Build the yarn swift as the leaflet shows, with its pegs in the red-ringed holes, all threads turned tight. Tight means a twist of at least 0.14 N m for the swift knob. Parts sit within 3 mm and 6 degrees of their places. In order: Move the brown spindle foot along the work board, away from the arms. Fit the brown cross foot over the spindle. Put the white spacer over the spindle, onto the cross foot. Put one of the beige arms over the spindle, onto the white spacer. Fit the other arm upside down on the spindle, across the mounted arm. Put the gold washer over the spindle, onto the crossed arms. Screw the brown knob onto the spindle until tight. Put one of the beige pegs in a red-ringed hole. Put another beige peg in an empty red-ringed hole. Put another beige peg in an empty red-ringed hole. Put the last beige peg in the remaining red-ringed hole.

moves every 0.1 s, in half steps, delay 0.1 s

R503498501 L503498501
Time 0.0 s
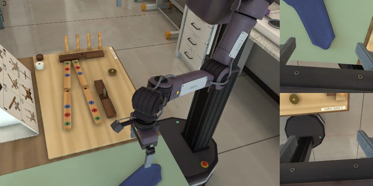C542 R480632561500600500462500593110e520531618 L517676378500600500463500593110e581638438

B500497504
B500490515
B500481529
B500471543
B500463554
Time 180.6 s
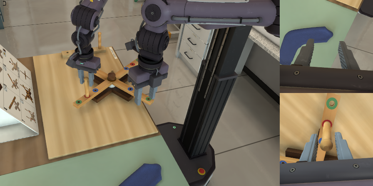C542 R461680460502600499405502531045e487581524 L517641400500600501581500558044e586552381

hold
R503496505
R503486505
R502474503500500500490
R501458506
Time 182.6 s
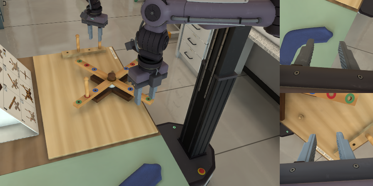C542 R460668537501600499404501530036e491570598 L517641400500600501581500558044e586553381

R500508619e554498571 Le494500501
R501518616
R501534607
R501548596503500501500
R501544571
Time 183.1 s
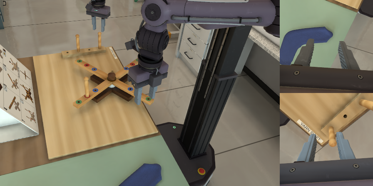C542 R460676567500600500404500529036e505572615 L517641401500600500581500558044e586553381

R501528543
R502512520
R502502503
hold
hold
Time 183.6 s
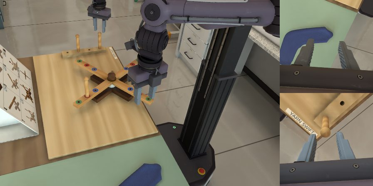C542 R460680573500600500404500528036e507573616 L517641400500600500581500558044e585553381

hold
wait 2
R501500497
hold
hold
R503498501
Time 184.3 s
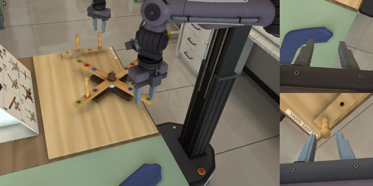C542 R460680572500600500404500529036e507573616 L517641400500600500581500558044e585553381

hold
R503502501
R503510498
R504522495
R503536498
R502538499
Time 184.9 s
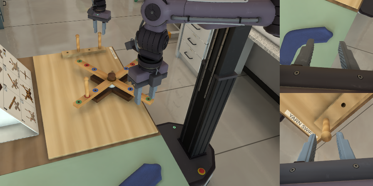C542 R460685572500600500404500529036e505574614 L517641400500600500581500558044e585553381

R502528499
R503516501498500501464
R503506501
R503500501500500500500
hold
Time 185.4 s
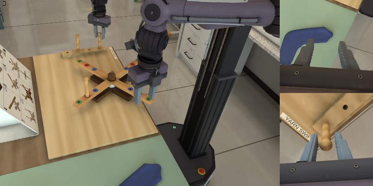C542 R460690572500600500404500528019e504575613 L517641401500600500581500558044e586553381

hold
hold
hold
hold
R504486500
R504472500
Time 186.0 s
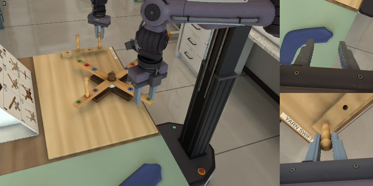C542 R460689572500600500404500528018e504575614 L517641401500600500581500558044e586553381

R505448497
R510428490
R531430473
R551444453e505486504 Le494500501
R570468433e492490493
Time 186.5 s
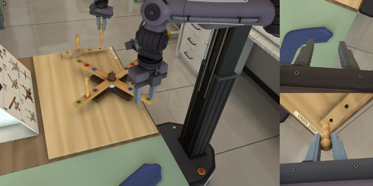C542 R466673566500600500404500529018e509572618 L517641401500600500581500558044e585553381

R583486419e477498483
R591496412e465502471
R592498411e452500460
R592500411e442500445
R592500414e436502431
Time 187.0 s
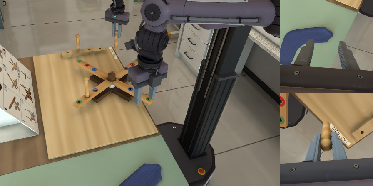C542 R489671542500600500404500528018e499572609 L517641400500600500581500558044e585553381

R586500417497500499500e438506422
R578504426
R557512447
R535516469
R515512487
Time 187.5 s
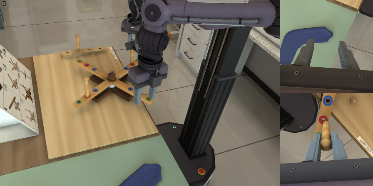C542 R507674525500600499404500528018e486575590 L517642400500600501581500558044e586553381

R506504499
hold
hold
hold
hold
R499500503
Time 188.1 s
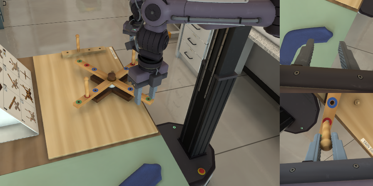C542 R508674525500600499404500528018e486576589 L517641400500600500581500558044e586553381

hold
hold
hold
R501500502
R501502502501500502500
R501504502
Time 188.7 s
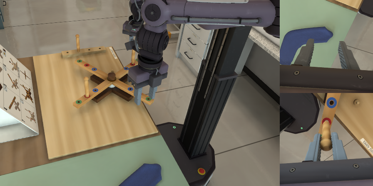C542 R507675525500600499404500528018e486576589 L517641400500600500581500558044e586553381

R501504502
R501504502
R502506503498500501500
R502508503497500502500
R505508504497500502500
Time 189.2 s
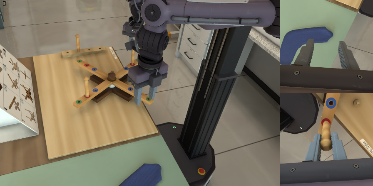C542 R507676525499600499404499528018e486577590 L517641400500600500581500558044e586553381

R505508504497500502500
R503508505497500502500
R503510505497500502500
R505512504497500504500
R502512503497500504500
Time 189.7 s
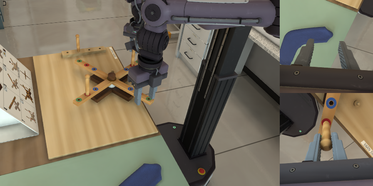C542 R508679526497600495404498528018e488578593 L517641400500600500581500558044e586553381

R502512503
R501512502
R501514502
R501516502498500501500
R501516502
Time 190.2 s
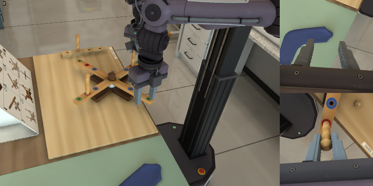C542 R508681526495600494404497528018e489580594 L517641400500600500581500558044e585553381

R501516502
R501516502
R501514502
hold
hold
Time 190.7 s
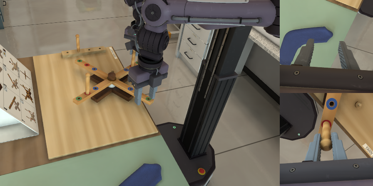C542 R508682526494600493404497528018e489580594 L517641400500600500581500558044e585553381

R498504501501500497500
R498496501504500495500
R499490498507500496500
R498488497507500496500e484488472
R499490498505500497500
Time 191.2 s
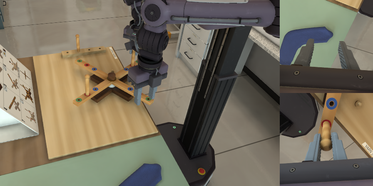C542 R507681525498600497404499528018e487579590 L517642400500600500581500558044e585553381

R502490499503500498528
R503494501502502499500
hold
R501500502500500500500
hold
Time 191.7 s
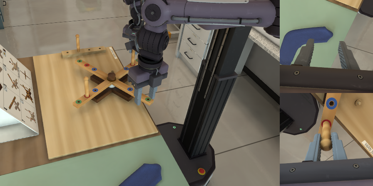C542 R507679525499600499404500529026e486578589 L517641400500600500581500558044e586553381

hold
hold
hold
R501496502
R501488502
R501476502500500500490
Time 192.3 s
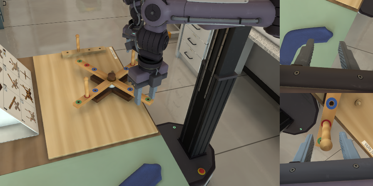C542 R507679525499600499404500529046e486578589 L517641400500600500581500558044e586553381

R499456503
R496440505
R477436513
R455444523
R433466535
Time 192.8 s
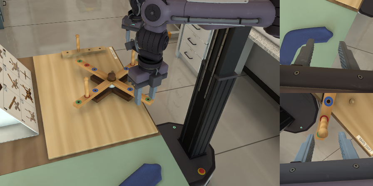C542 R503665526499600499404499529036e489570596 L517641400500600501581500558044e586553381

R411484545e533484546
R399494550
R398498551
R398500551
R398500551
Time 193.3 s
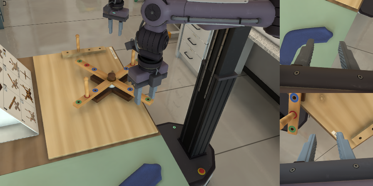C542 R478662539500600499404500529036e497569607 L517641400500600500581500558044e586554381

R398504551
R399510550e487492485
R399528550503500501500e476498474
R399548550e469510460
R406564546
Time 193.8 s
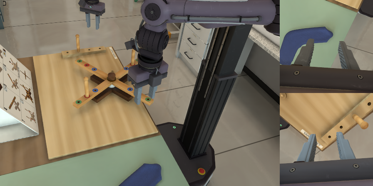C542 R449667553500600500404500529036e494569603 L517642400500600500581500558044e585553381

R419562539
R445550529
R468532516
R488512507
hold
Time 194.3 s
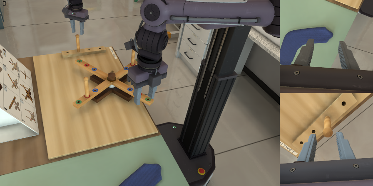C542 R432680561500600500404500529036e489574595 L516641401500600500581500558044e586553381

hold
hold
R502500499
hold
R503504498
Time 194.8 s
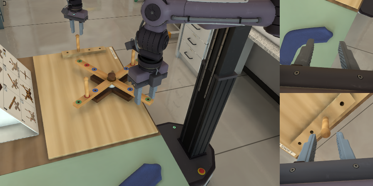C542 R432680561500600500404500529036e489574595 L517641400500600500581500558044e586553381

R503510494
R503522494
R503536496
R503540501
R503530501
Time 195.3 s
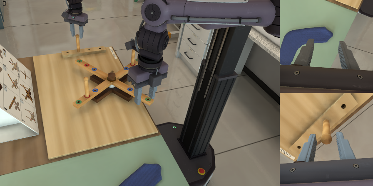C542 R432686560500600500404500529036e487578592 L517641400500600500581500558044e586553381

R503516501500500500464
R503506501
hold
hold
R502498499
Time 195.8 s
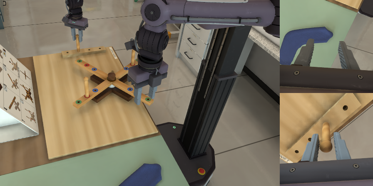C542 R432690560500600500404500529019e487579591 L517641400500600500581500558044e586553381

hold
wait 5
R504498500
hold
hold
hold
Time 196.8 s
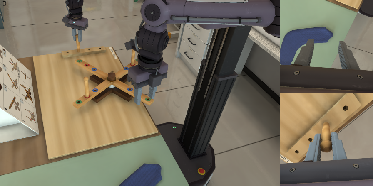C542 R432690560500600500404500529018e487579591 L517641400500600500581500558044e586553381

R503486501
R504472500
R505448497
R507432492e502466508
R516424471
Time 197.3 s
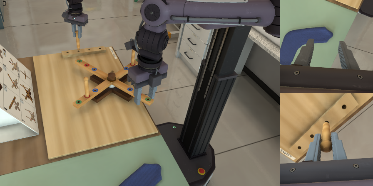C542 R432680559499600500404499529018e488574594 L517641401500600500581500558044e586553381

R528428448
R538448421
R545472401
R548488390e474494450
R548498390497500499500
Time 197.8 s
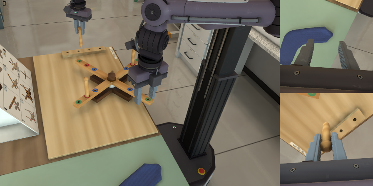C542 R442669537500600500404500529018e486569589 L517641400500600500581500558044e586553381

R548510397
R544524411
R533528436
R520524461
R509514483
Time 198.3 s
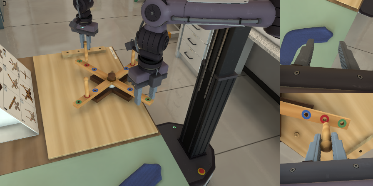C542 R451674515500600499404500529018e481574577 L517642400500600500581500558044e586553381

hold
hold
hold
hold
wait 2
R500498504
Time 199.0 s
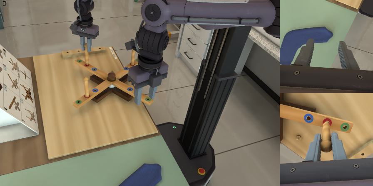C542 R452675515500600499404500529018e481574576 L517641400500600500581500558044e586553381

hold
hold
hold
R503500501
R500502500499500503500
R500504500
